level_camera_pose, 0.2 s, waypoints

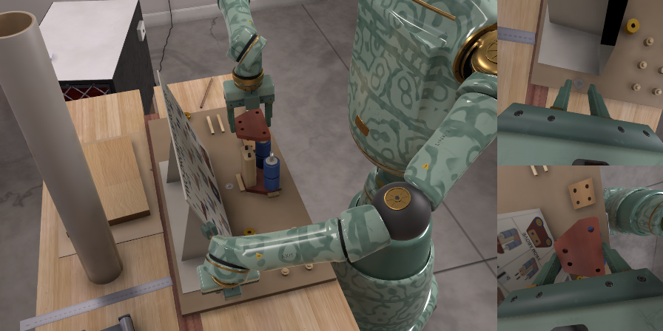R -21 783 948, 1 100 0, 98 -1 20, 76. L -72 902 574, -8 93 35, 97 0 24, 32. Base. Camera 959, -2 70 72, 100 3 0
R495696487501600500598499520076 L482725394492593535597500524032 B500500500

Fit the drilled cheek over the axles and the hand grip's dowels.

R496695486501600500597499524066
